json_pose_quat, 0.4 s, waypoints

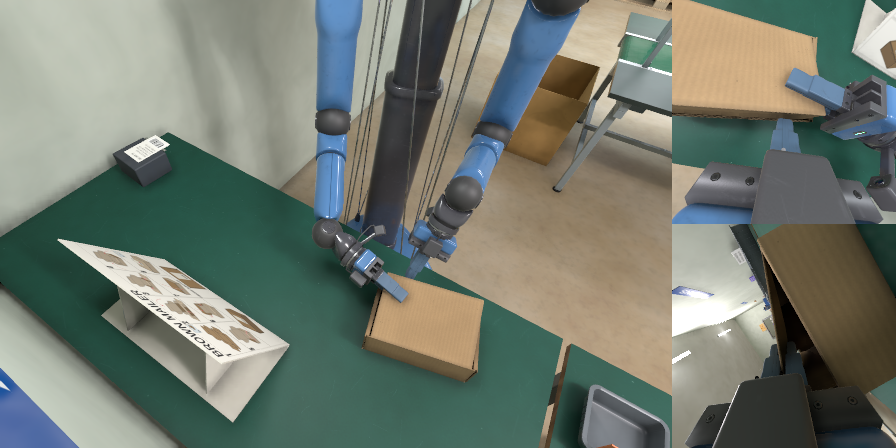R 520 19 110, 49 85 -19, -34 -2 -94, 10. L 457 42 115, 42 -30 -86, -25 -95 21, 0. Base. Camera 933 -99 841, -63 -6 -78, -16 99 5
{"right": {"position": [0.520, 0.019, 0.110], "rotation": [0.631, -0.709, 0.306, -0.075], "gripper": 0.010}, "left": {"position": [0.457, 0.042, 0.115], "rotation": [0.135, 0.959, -0.095, 0.232], "gripper": 0.000}, "base": [0.000, 0.000, 0.000]}

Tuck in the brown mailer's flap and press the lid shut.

{"right": {"position": [0.518, 0.019, 0.110], "rotation": [0.631, -0.709, 0.305, -0.075], "gripper": 0.008}, "left": {"position": [0.480, 0.077, 0.159], "rotation": [0.105, 0.970, -0.091, 0.199]}}
